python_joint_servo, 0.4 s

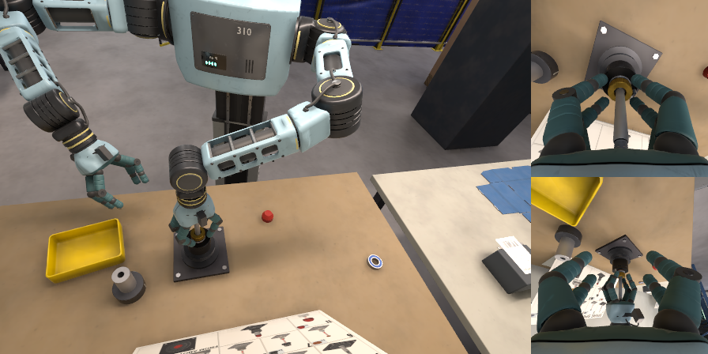R joints 100 72 -119 118 -74 44 49, 434 -183 1012, 15 53 -84, -97 26 0, 70, tips 19 -43 131, 19 43 131, -19 43 131, -19 -43 131. L joints 89 10 -108 78 -87 72 -159, 484 0 961, 0 0 -100, -68 73 0, 30, tips 18 23 131, 19 -23 131, -19 -23 131, -19 23 131. Torso joints 801. Base. Camera 814 144 1544, -69 0 -73, -12 99 11
right.servo_j([1.752, 1.250, -2.075, 2.059, -1.297, 0.762, 0.864])
right.gripper.move(0.070)
right.move_thumb(0.019, -0.043, 0.131)
right.move_index(0.019, 0.043, 0.131)
right.move_middle(-0.019, 0.043, 0.131)
right.move_ring(-0.019, -0.043, 0.131)
left.servo_j([1.553, 0.177, -1.887, 1.361, -1.523, 1.256, -2.780])
left.gripper.move(0.030)
left.move_thumb(0.018, 0.023, 0.131)
left.move_index(0.019, -0.023, 0.131)
left.move_middle(-0.019, -0.023, 0.131)
left.move_ring(-0.019, 0.023, 0.131)
torso.move(0.801)
base.move(0.000, 0.000, 0.000)

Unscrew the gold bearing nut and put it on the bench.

right.gripper.move(0.071)
right.move_middle(-0.019, 0.044, 0.131)
left.servo_j([1.550, 0.178, -1.885, 1.365, -1.528, 1.257, -2.900])
left.gripper.move(0.027)
left.move_thumb(0.018, 0.020, 0.131)
left.move_index(0.019, -0.020, 0.131)
left.move_middle(-0.019, -0.021, 0.131)
left.move_ring(-0.019, 0.021, 0.131)
